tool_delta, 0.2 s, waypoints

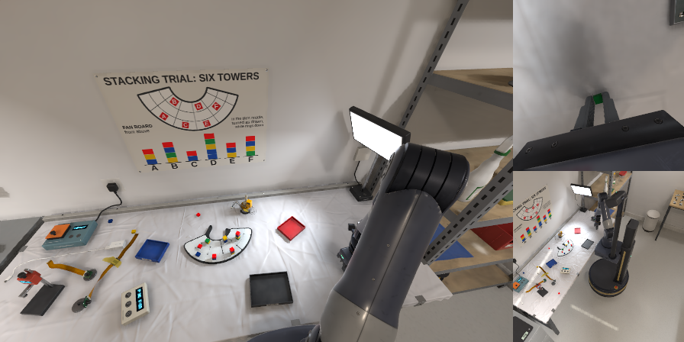R 344 744 362, 0 100 1, 97 -1 24, 18. Base. Head -8 38. Camera 758, 0 62 79, 100 0 0

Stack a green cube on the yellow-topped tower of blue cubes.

R500500500500500500482 B500500500
